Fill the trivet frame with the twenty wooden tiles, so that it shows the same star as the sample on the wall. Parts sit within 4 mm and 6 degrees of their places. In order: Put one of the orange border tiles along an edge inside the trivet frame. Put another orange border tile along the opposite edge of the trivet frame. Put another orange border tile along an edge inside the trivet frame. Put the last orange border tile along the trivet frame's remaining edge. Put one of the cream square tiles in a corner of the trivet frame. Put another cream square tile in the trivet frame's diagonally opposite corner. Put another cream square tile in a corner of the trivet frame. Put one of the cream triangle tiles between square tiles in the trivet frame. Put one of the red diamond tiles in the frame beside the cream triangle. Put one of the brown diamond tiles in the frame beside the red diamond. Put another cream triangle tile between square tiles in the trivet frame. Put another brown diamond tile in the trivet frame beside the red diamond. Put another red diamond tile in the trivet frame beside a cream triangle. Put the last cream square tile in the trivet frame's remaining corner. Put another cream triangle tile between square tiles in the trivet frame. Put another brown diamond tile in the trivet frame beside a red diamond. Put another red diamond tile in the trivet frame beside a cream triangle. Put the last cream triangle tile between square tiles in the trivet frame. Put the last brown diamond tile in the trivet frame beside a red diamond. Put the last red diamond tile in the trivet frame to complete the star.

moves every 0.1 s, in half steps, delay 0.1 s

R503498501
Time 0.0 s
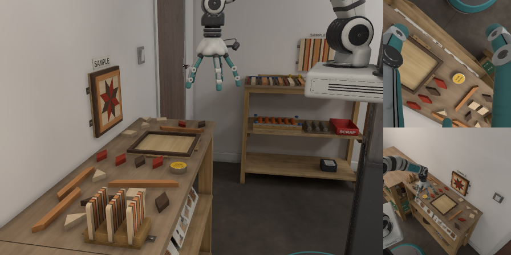C517 R517547532500600500458500409158t500410647i585472647m553573647r447573647l415472647e600426539

Ri502499499l498499499
Ri510497495l490497495
Ri519494489l481494489
Ri518494489l482494489
Ri516495489l484495489
Ri512496490l488496490
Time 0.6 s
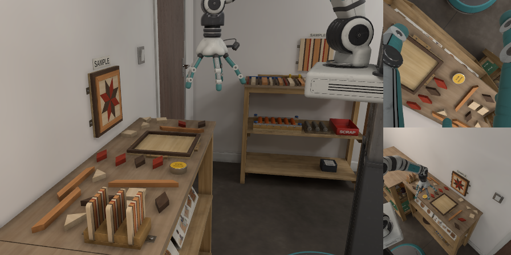C517 R517548532500600500458500409158t500410647i603467637m553573647r447573647l397467637e600426539

Ri507498494l493498494
Ri505499496l495499496
hold
B503503502
B510509508
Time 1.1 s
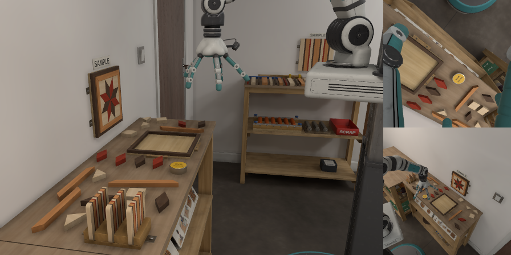C517 R517547532500600500458500409158t500410647i613464629m553573647r447573647l387464629e600426539

B519519516
B528528524
B535536530
B540541534
B543545536
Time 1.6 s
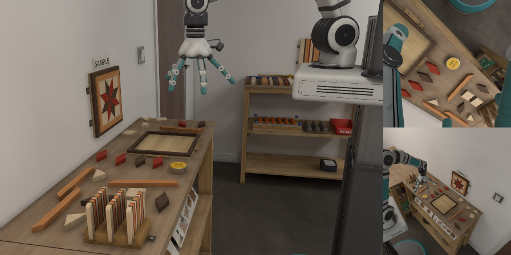C517 R500547515500600500466500406158t500410647i613464629m553573647r447573647l387464629e585426530

B543545537
B542544537
B538540534
B533534529
B526526522
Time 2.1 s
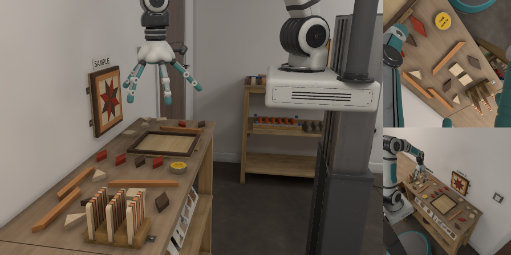C517 R472548479500600500480500402158t500410647i613464629m553573647r447573647l387464629e552426505

B517517515
B508508507
hold
hold
hold
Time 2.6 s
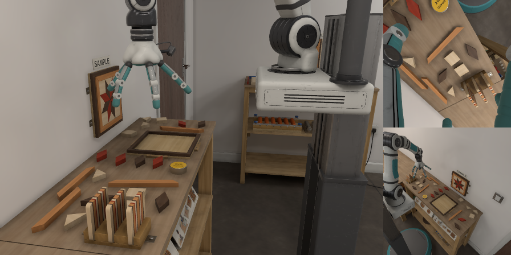C517 R468547473500600500482500402158t500410647i613464629m553573647r447573647l387464629e547426500

hold
hold
hold
hold
hold
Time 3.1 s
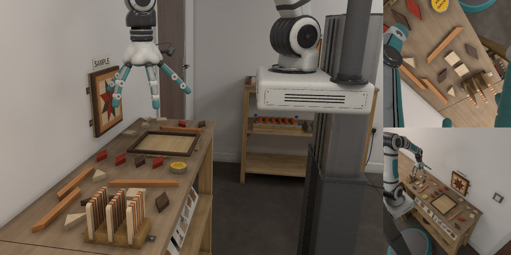C517 R468548473500600500482500402158t500410647i613464629m553573647r447573647l387464629e547426500

R502512502t500503500m498498500r502498500
R500526502500498500500t500506500m496495500r504495500
R500532502t500509500m495493500r505493500
R500530504500498500500t500510500m494492500r506492500
R500530504t500510500m494491500r506491500
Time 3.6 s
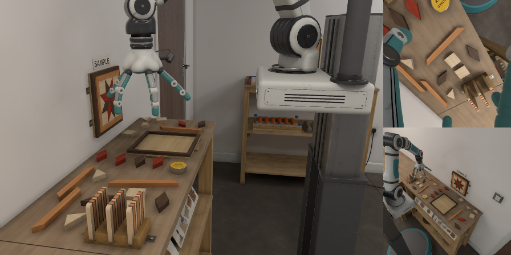C517 R467553473501600500483500401149t500418647i613464629m548567647r452567647l387464629e544427499

R502530504500496500500t500507500m494491500r506491500
R502530502t500505500m494491500r506491500
R500530502t500505500m494491500r506491500
R500530502500498502500t500506500m494491500r506491500
R500530504500496502500t500507500m493491500r507491500
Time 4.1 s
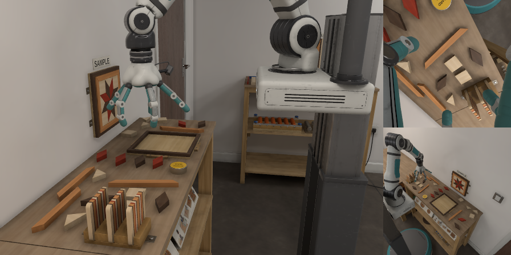C517 R467562473501600500485500401120t500429647i613464629m539553647r461553647l387464629e538430497

R502530504498496500500t500508500m493491500r507491500
R500530504498496500500t500508500m493491500r507491500
R500530502500496500500t500508500m493491500r507491500
R500530502t500508500m493491500r507491500
R500530502500496502500t500508500m493490500r507490500
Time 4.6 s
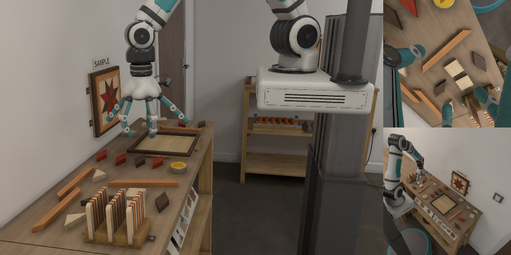C517 R466572473501600500489500401088t500442647i613464629m528539647r472539647l387464629e532434495

R500530504t500509500m493490500r507490500
R502530504500496500500t500510500m493490500r507490500
R500530502500496500500t500511500m493490500r507490500
R500530502t500511500m493490500r507490500
R500530502500496500500t500512499m496495499r504495499
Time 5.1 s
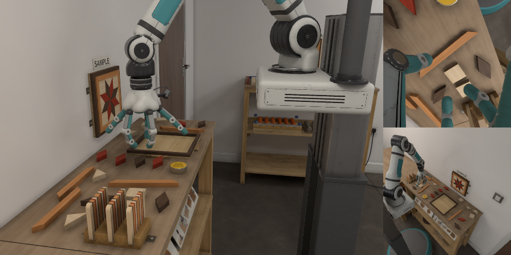C517 R466581474500600500493500400054t500457647i613464629m518525647r482525647l387464629e526438494

R500530504t500512499m496495499r504495499
R500530504498496502500t500512500
R500530504t500511500
R500528502500498500500t500506498i498500502m496494498r504494498l502500502
R500530502500496500500t500501500i500499500m500499500r500499500l500499500
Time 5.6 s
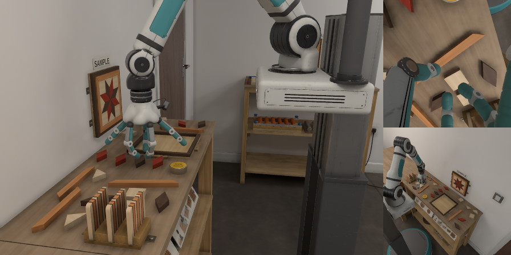C517 R465589474500600500496500400034t500474646i613464629m514520646r486520646l387464629e521443492

R500530502t500502500
R500530504500498500500t500507498i499500501m497496498r503496498l501500501
R500530504500498500500t500517492i496502504m491488493r509488493l504502504
R500530502500498502500t500500501i500501500m501501501r499501501l500501500
R500530502500498502500i501500499l499500499
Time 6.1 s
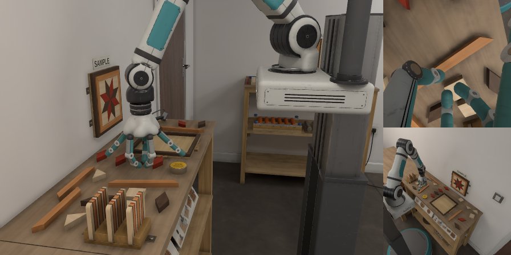C517 R464597474500600500498500400015t500484642i611464631m509512643r491512643l389464631e517447491

R500530502500498500500
R500528504500498500500i503499497l497499497
R502516502
Ri503499497l497499497
hold
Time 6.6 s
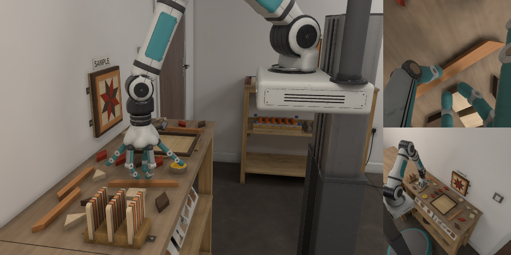C517 R464604474500600500500500400032t500476647i611464631m514519647r486519647l389464631e512452490

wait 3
R502496504
hold
hold
R504498502
hold
hold
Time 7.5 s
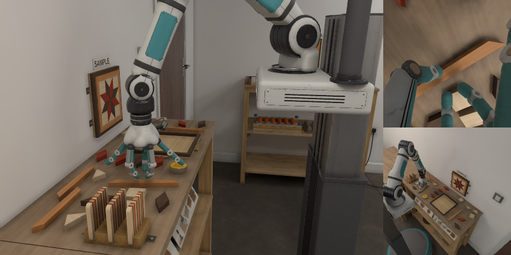C517 R464604475500600500500500400032t500476647i612464630m514519647r486519647l388464630e513452490

R500516500
R500532500
R500534500
R502524502
R504514502
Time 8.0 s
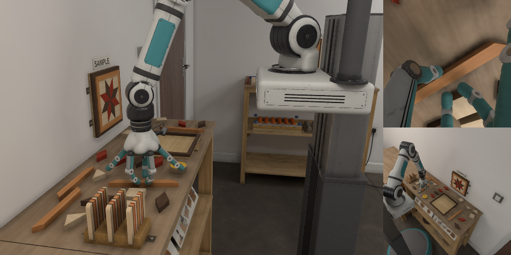C517 R464610474500600500500500400032t500476647i612464630m514519647r486519647l388464630e509457489

R502506502
hold
hold
hold
Rt500504500i501499499m498497500r502497500l499499499
Rt500506500m497496500r503496500
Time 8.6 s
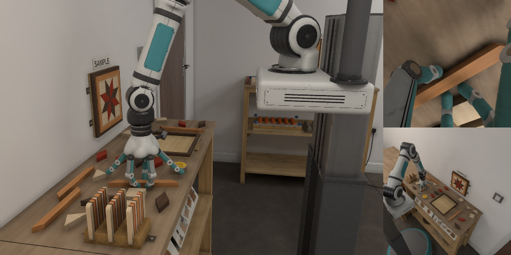C517 R464612475500600500500500400032t500476647i612464630m514519647r486519647l388464630e508458489

Rm497496500r503496500
Rt500506500i501500499m496496500r504496500l499500499
Rt500502499m499499499r501499499
Rt500505497i499501501m497496497r503496497l501501501
Rt500508495i496501503m496494496r504494496l504501503
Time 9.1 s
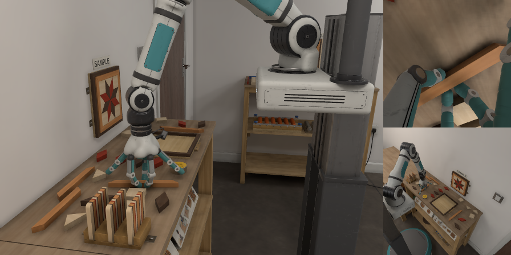C517 R464611475500600500500500400021t500482647i611464631m511515646r489515646l389464631e509458489

Ri494502505l506502505
R502488502i493502505m497494497r503494497l507502505
R502472504i496501503l504501503
R505458522i498501502l502501502
R509454549500502500500
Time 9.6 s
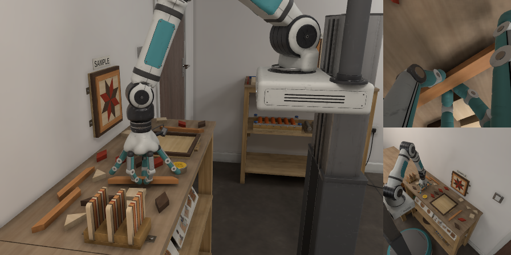C517 R464608475500600500500500400019t500483646i600468640m510514646r490514646l400468640e510456489

R509456572500506500500
R510464588500508498500
R510476596500508498500
R513488599500508498500t500508496i499500501m498494497r502494497l501500501
R513496599500508498500
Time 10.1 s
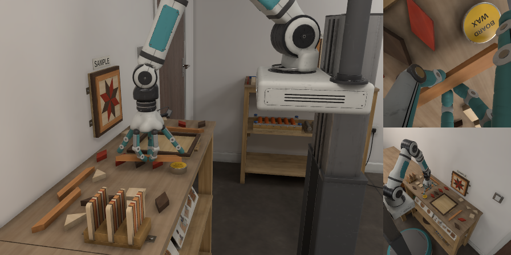C517 R467599499501600499493500400019t500483646i601468640m510514646r490514646l399468640e515447504

R513500599500510498500
R513504599502510498500
R513508599502508498500
R510510594500508498500
R510510584500506500500
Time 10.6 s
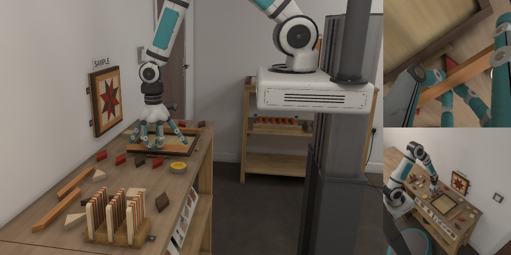C517 R469601526503600499485499401019t500483646i598468641m510514646r490514646l402468641e514448520

R509508568502504500500
R509504551502504500500
R506502534
Rm499494498r501494498
hold
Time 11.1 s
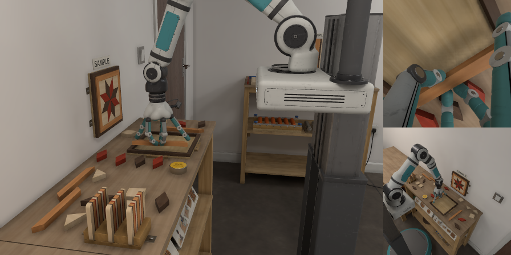C517 R471602538503600499482500402019t500483646i598468641m510514646r490514646l402468641e514449527

hold
hold
R500508502498500496500
R500516504495500492500
R500518504
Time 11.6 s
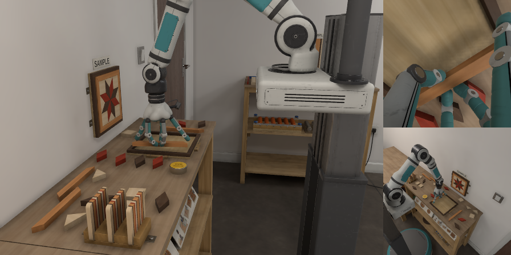C517 R471604538506600498482499402019t500483646i598468641m510514646r490514646l402468641e512451527

R500512502
R500506500
R498500500
R496498500
R496500502
